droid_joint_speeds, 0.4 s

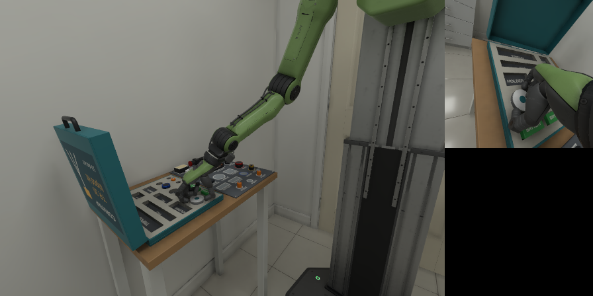R joints 0 20 63 -30 39, 444 -375 817, 4 3 -100, 85 -52 2, 31, tips 16 16 107, 16 79 108, 7 44 74, -10 40 66. Torso joints 931. Base. Camera 746 127 1159, -62 -74 -27, -75 65 -6

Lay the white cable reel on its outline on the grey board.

[0.01, 0.00, -0.01, 0.00, 0.00, 0.76, 0.003, 0.014, -0.001, 0.002, -0.013, 0.000, 0.000, 0.000, 0.000, 0.000, 0.000, 0.000, 0.000, 0.000, 0.000, 0.000]
